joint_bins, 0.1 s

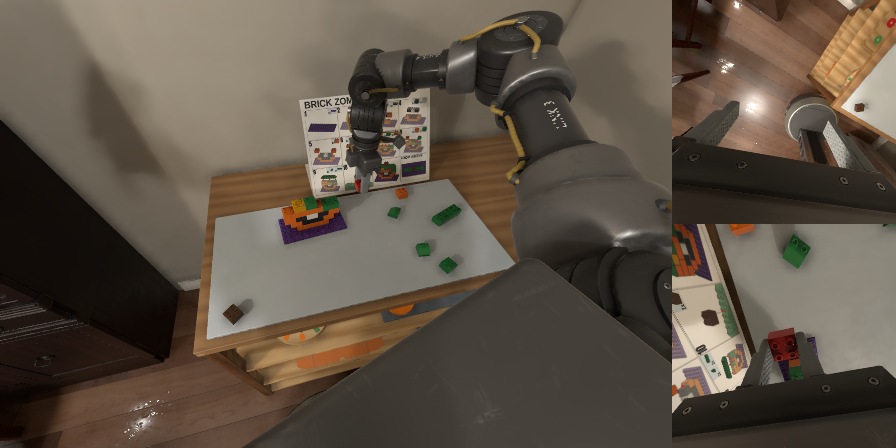R joints 105 42 -118 87 -72 12 57, 565 -382 125, 0 0 -100, -97 22 0, 31. L joints 146 39 -138 95 -81 40 131, 495 405 375, 0 0 -100, 0 -100 0, 110. Torso joints 684. Base. Head -30 50. Camera 117 -38 615, 56 -32 -77, -50 -87 0

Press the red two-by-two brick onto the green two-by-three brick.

132 117 124 130 132 132 139 0 128 128 128 128 128 128 127 255 127 128 128 128 128 128
